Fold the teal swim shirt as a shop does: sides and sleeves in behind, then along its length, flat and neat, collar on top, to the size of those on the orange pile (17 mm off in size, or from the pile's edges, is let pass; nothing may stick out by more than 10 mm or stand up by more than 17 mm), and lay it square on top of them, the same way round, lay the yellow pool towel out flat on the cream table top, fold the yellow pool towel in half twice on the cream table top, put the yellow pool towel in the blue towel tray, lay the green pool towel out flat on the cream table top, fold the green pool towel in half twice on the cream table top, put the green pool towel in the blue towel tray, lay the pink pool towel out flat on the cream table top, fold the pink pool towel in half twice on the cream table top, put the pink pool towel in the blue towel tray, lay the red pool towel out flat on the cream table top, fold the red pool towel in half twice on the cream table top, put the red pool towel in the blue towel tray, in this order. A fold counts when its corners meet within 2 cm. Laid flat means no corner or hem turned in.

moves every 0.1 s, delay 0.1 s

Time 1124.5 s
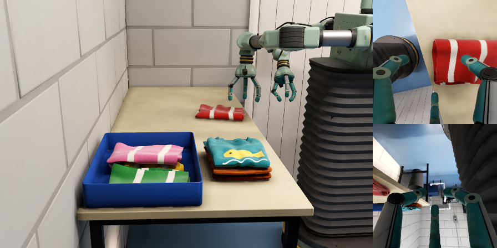C518 R612606678497574433583465457040t500472647i524514647m476514647e617553786 L562603663497599485405492469116t500566647i557467646m443467647e594533610

hold
hold
hold
hold
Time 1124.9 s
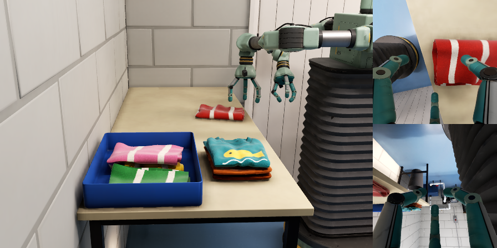C518 R611607677498574433583464457040t500472647i524514647m476514647e618553786 L561604663498599485405493469116t500566647i557467646m443467647e595533610

hold
hold
hold
hold
